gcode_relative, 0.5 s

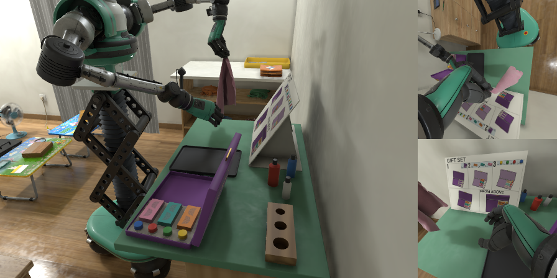R 433 -187 952, 12 66 -74, 98 -17 0, 45, tips 15 17 125, 21 77 125, 4 77 125, -13 77 122, -27 79 109. L 489 52 1146, 52 8 -85, 70 54 47, 0, tips 10 -42 124, 20 -47 125, 4 -52 127, -13 -47 122, -27 -49 110. Base. Camera 499 -1200 1358, -6 89 -45, 100 6 -2

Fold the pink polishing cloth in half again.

T1 G91 G1 X0.0 Y0.0 Z0.0 A0.0 B0.0 C0.0 S44.7
T2 G91 G1 X-2.3 Y0.8 Z-0.9 A8.0 B7.7 C-23.7 S0.0
